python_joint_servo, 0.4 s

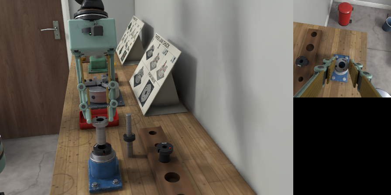R joints 27 23 123 134 -30 -78, 560 -412 201, 0 -41 -91, -100 -1 0, 41. Torso joints 152. Camera 557 -1085 530, 17 90 -40, 98 -19 -1
arm.servo_j([0.479, 0.409, 2.150, 2.333, -0.521, -1.363])
arm.gripper.move(0.041)
torso.move(0.152)

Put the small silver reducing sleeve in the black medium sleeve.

arm.servo_j([0.478, 0.420, 2.164, 2.285, -0.501, -1.299])
arm.gripper.move(0.032)
